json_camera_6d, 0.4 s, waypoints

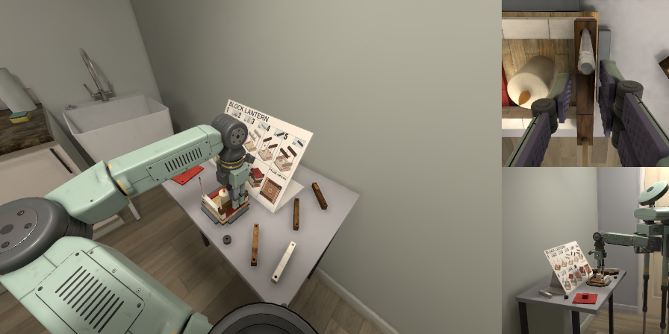R -54 104 578, -1 78 63, 71 45 -55, 25. Base. Head 9 39. Camera 1338, 0 -77 -63
{"arm": {"position": [-0.054, 0.104, 0.578], "rotation": [0.706, -0.442, 0.553, 0.708, 0.448, -0.546], "gripper": 0.025}, "base": [0.000, 0.000, 0.000], "head": [0.158, 0.687]}

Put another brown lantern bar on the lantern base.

{"arm": {"position": [-0.049, 0.088, 0.561], "rotation": [0.706, -0.441, 0.554, 0.708, 0.448, -0.546], "gripper": 0.025}, "base": [0.000, 0.000, 0.000], "head": [0.158, 0.687]}
